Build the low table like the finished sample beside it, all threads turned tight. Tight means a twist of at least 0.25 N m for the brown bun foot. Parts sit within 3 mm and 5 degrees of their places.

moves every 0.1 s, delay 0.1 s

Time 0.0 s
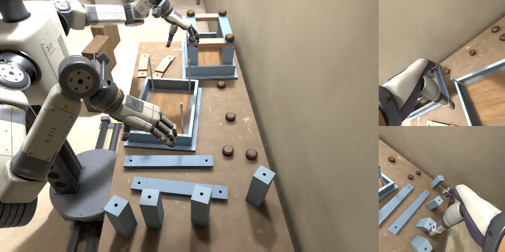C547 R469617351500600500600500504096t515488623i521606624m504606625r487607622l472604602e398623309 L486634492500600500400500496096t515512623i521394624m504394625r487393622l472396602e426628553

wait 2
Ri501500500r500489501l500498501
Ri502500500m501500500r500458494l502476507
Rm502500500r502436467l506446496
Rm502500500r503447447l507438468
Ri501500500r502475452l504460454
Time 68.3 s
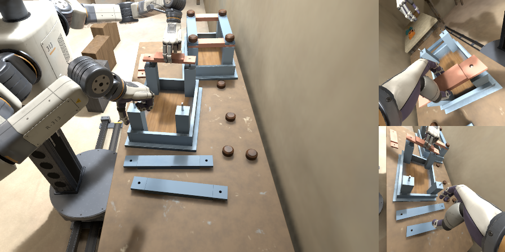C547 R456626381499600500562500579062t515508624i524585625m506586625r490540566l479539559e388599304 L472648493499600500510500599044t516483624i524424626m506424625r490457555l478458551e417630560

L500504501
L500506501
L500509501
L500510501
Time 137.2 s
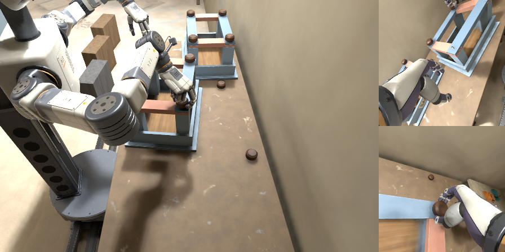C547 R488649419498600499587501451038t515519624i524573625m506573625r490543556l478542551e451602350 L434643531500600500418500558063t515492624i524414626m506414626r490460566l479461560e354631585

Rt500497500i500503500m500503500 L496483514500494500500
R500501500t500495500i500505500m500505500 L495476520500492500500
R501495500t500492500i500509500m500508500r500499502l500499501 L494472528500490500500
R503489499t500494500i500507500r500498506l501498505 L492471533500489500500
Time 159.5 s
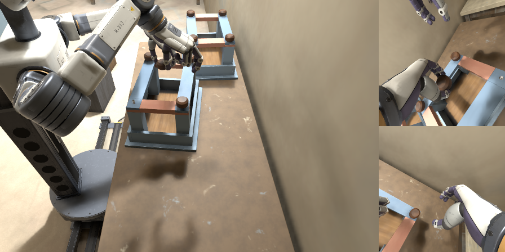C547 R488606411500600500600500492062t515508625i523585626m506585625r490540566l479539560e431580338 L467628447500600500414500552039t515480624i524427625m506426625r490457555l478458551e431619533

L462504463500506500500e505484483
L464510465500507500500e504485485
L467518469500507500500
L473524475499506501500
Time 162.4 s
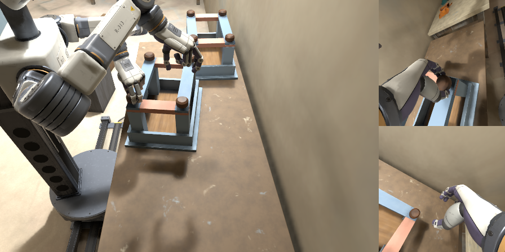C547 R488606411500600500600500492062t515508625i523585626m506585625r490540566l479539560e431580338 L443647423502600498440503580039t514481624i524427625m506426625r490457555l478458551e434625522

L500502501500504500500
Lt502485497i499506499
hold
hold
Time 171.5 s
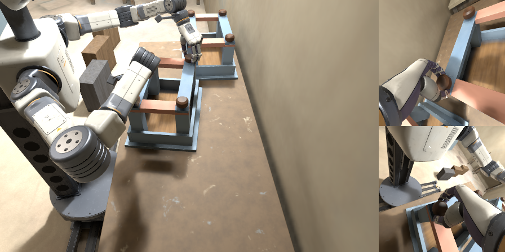C547 R443649423499600499443500582039t516520624i524573626m507574625r490540560l479540554e437608330 L494649492500600501441500581039t515480624i524425625m506426625r490460559l479461553e418631554

R501500500500547500500 L500500501500548500500
R501500500500546500500 L501500501500547500500
R501500499500544499500r499501499l500501499 L500500501500544500500r499499499l500499499
R501500500501529499500 L500500500500529500500
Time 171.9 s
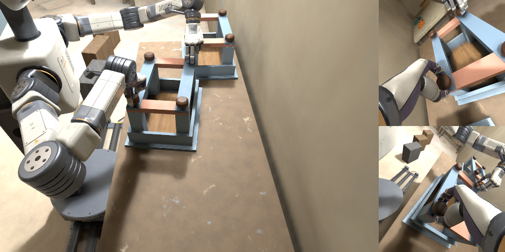C547 R443649423499600500509501600039t516520624i524573626m507574625r491541557l479540552e425609321 L494649492500600500506500600039t514480624i524425625m506426625r490459557l479460552e426628542

R501500500500511499500 L500500500501511500500
Rr500501499l500501499 Lt502490499r500499499l500499499
hold
R501500499500499500500t499509499i499495499m500495499 L500500501t501492499i499506499m500504499
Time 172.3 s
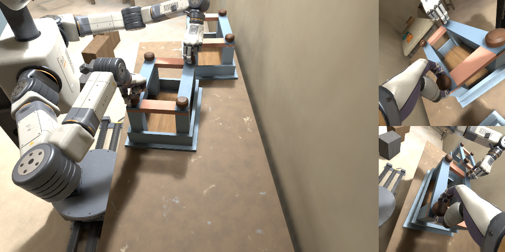C547 R443649423500600500527500596039t516519624i524572626m506573625r490542556l478542551e422610319 L494649492500600500524500597039t514480624i524426625m506426625r490458556l478459551e430625534

R501500499500495500500t500503500i500498500m500498500 L500500501500495500500t500497500i500502500m500502500l500500501
R501500499499488500500t500499500i500501500m500501500r500499501l500499501e502497501 L500500501500488500500t500501500i500499500m500499500r500501501l500501501
R501500499499473499500t500497500i500503500m500503500 L500501501500474500500t500503500i500497500m500497500e485509528
R501500500499460499500t499495500i500504500m500505500 L500501501500460500500t501505500i500495500m500495500
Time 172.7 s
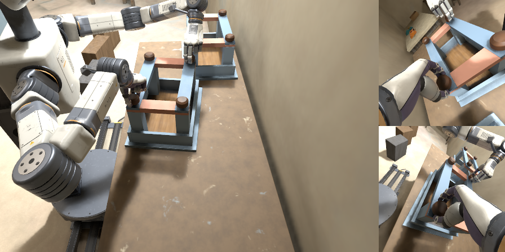C547 R443649423500600500514500599041t517518624i525574626m506575626r490542557l478542551e423609319 L494649492500600500511500599041t513481624i524425626m506425626r490458557l478459551e429626537

R500501500499453500500t499494500i499507500m500506500r500499502l501498502 L500500501500453500500t501506500i500494500m500494500r500501502l500500501
R500500500500451500500t499497500i499506499r500499506l501498503e529494523 L500500500500451500500t501504500i500496500r500499504l501501505
R501500500500451500500i499503500l501498504 L500500499499451499500i500499500m500498500r500500505
R501500500500450500500m500500499l500499505 L499500499499450499500r500500504l501501503
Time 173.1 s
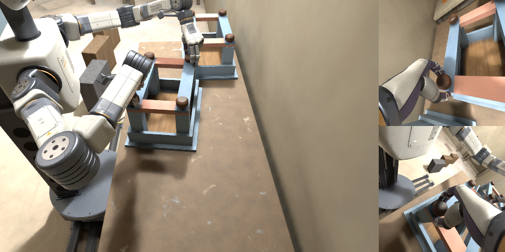C547 R443649423500600500448500585053t515513624i524582625m507581626r490540561l479539554e432608326 L494649492499600501445499584053t514487624i524419626m506419626r490459560l478460554e420630551

R500501501500451500500i500499500r500500502l500500504e533495535 L499500499499451500500m500501500l500500502
R500501501500450500500i500499500r500500502 L500500499500450500500r500500502l500500502
R500500500500450500500r500500502l501500502e529495540 L500499499500450500500r500500502
R501500500500451500500r500500502 L500500499500450500500r500500502l500500502
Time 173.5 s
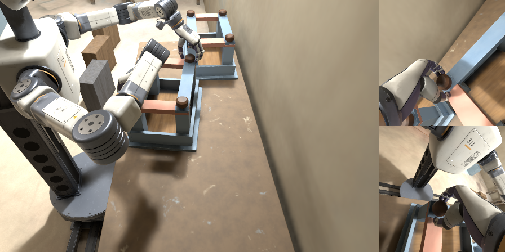C547 R443649423500600500404500528052t515513624i523581626m507580625r490540564l478539559e446606340 L494649492500600501403499526052t515487624i524420626m506419626r490459563l478460557e416628556

R500500500500451500500e522496539 L500499499500450500500r500500502
R500501500499453500500r500500501 L501500499500452500500l501500501
R500500500499468499500 L501499499500467500500
R500500501500486500500 L500500500500486500500l501501501
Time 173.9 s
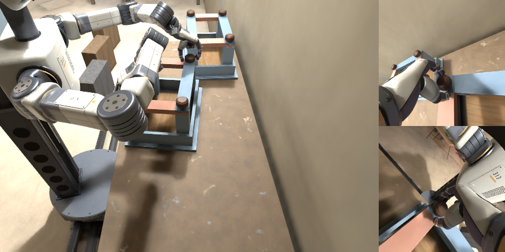C547 R443649423500600500408500460052t515513624i523581626m507580625r490540566l479539560e455605356 L494649491500600500409500458052t515487624i524420626m506420626r490459565l478460559e423624547

Lr500501501
R500500500
Rt500504500i500497500m500497500 Lt500496500i500504500m500504500
Rt500512500i500488500m500488500 Lt500488500i500512500m500512500
R500500500500501500500 L500500499t500495500i500505500m500506500
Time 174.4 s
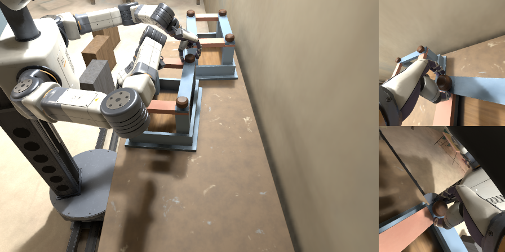C547 R443649423500600500411500455051t515514624i523580626m507580625r490540566l479539560e456605359 L494649492500600500412500453051t515487624i524420626m506420626r490460566l479461560e424624545

R500500500500502500500t500504500i500498500m500498500 L500500499500502500500t501495499i499502499m500502499r500500499l500500499
R500500500500504499500t500507499i500498499m500499499r500500498l500500498 L500500500500504500500t501492498i499502499m500502498r500500497l500500497
R501500500500509500500t501511497i499497498m499497498r500500497l501500497 L500500500500509500500t501489498i499505499m500504498l501500497
R500500500500515500500t501510498e495498490 L500500500500515500500r500500497
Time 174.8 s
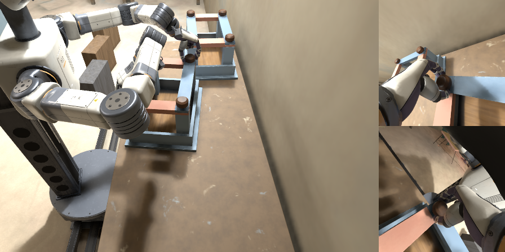C547 R443649423500600500410500457041t515519625i524575626m507575625r490540566l479539559e456605358 L494649492500600500411500455041t515481624i524425625m506425625r490460565l479461559e424624545

R500500500500528500500t502512498i499493499m500492498r500500497l501500497 L500500500500527500500t500489499i500506499m500505499r500500497l501499497
R500500500500540500500i499492499r500500497e484500470 L500500500500540500500m500505499r500500497
R500500500500546500500m500493499l500500497 L500500500500547500500r500500497
R500500500500547500500i499493499r500500497 L500500500500547500500t500489498r500500497l500500498
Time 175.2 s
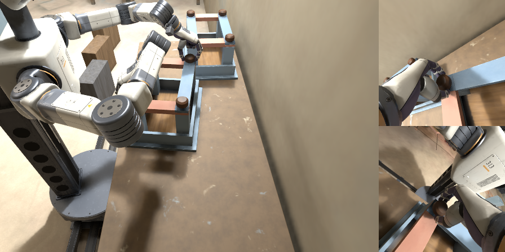C547 R443649423500600500400500496039t515520624i524575625m506575625r490540562l480539556e452605350 L494649492500600500400500493039t515481624i524426625m506426625r490460561l479460555e420626552

R500500499500548500500e472503462 L500500501500548500500
R500500499501548500500r500501497l500501498 L500500501500548500500r500499497l500500498
R500500500501548500500 L500500500500549500500
R500500500500548500500e467504468 L500500500500549500500
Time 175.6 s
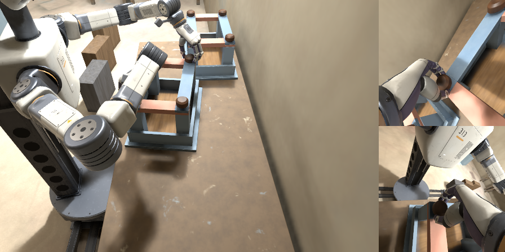C547 R443649423500600499421500561039t515520624i524574625m506574625r491540559l479539553e441607334 L494649492500600501419499559039t515480624i524426625m506426625r491460559l479460553e416629556

R500500500500548500500 L500500500500548500500r499499499l500499499
R500500500500548500500r499501499l500501499 L500500500500548500500
R500500500500547500500 L500500500500548500500
R500500500500546500500e480499487 L500500500500547500500t500490498r500499499l500499499
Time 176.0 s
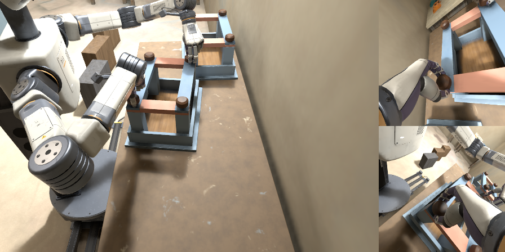C547 R443649423500600499481501598039t516520625i524574625m506574625r490541557l479540552e427609323 L494649492500600500477500597039t515480624i524426625m506426625r490459557l479460552e423629547

R500500500501533500500 L500500500500533500500
R500500500501515500500r500502499l500501499 L500500500500515500500
hold
hold
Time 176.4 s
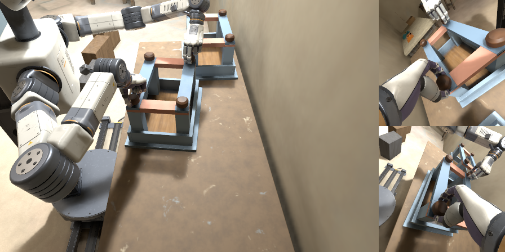C547 R443649423500600501527500596039t516520625i524574625m506574625r490542556l478541551e422609319 L494649492500600500524500597039t515481624i524426625m506426625r490458556l478459551e430625534

R500500500500494500500t500511498i499495499m500495499 L500500501500493500500m500504499r500499500
R501500500500486500500t500505499i500498499m500498499 L500500501500486500500t500495500i500502500m500502500
R501500500499472500500t500499500i500501500m500501500 L500500501500472500500t500501500i500499500m500499500r500501500e485509529
R500500500499460500500t499497500i500502500m500503500 L500500501501459500500t501503500i500497500m500498500r500501500
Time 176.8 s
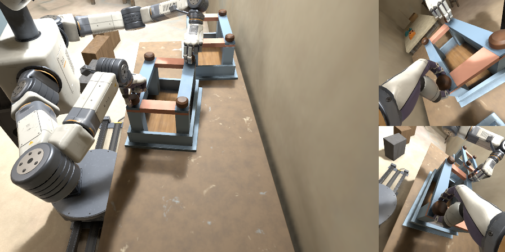C547 R443649423500600500518500598039t516520625i524575625m506574625r490543556l478542551e422609319 L494649492500600500515500599040t514481624i524426625m506426625r490458556l478459551e429626537

R500500501500454500500t499495500i500504500m500504500 L499500501500453500500t501505500i500495500m500496500
R500500500500451500500t499493500i500505500m500506500r500498503l500499503e529495522 L500500500500451499500t501505500i499495500m500495500r500501502l500501502
R501500500500450500500t500495500i500503500r500499504 L500501500500450499500i499496500r500501506l501502505
R501500500500450500500t500498500m500502500r500498507l501498506e533493532 L500500500499451500500m500498500r500501505l500501504
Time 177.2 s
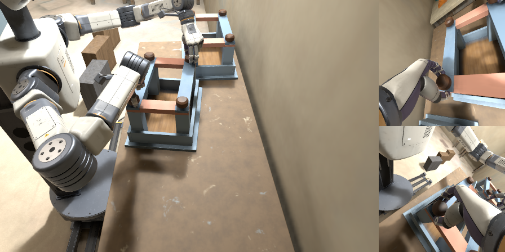C547 R443649423500600499455501589048t515515625i524579625m506578625r490543556l478541551e432608326 L494649492500600501452499588048t514485624i524422625m506422625r490459556l478459551e420630552

R500501500500450500500l500499504 L500500499499450500500l500501503
R500500501500450500500r500500504l500500503 L500500499500450500500r500500502l500500502
R500500501500451500500r500500502l500500502e528494538 L500500499500451500500r500500502
R500501500500450500500r500500502 L500499499500450500500l501500502
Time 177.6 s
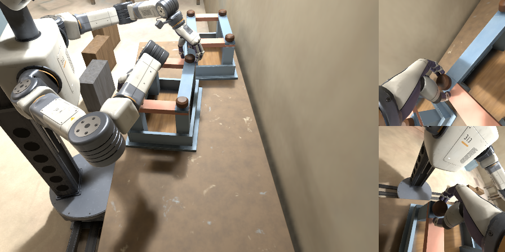C547 R443649423500600500407500536052t515513625i524580625m506581625r490541563l478540557e446606341 L494649492499600501406499533052t515487624i524419625m506419625r490460562l478461556e416627556

R500500500500451500500 L500500499500450500500r500500502
R501500500500453500500l501500501e518498536 L500500499500452500500r500500502l500500502e520489473
R501500500499469500500r500499501l501500501 L500500499500468500500r500500502l500500502
R500500500499489500500 Lr500500502
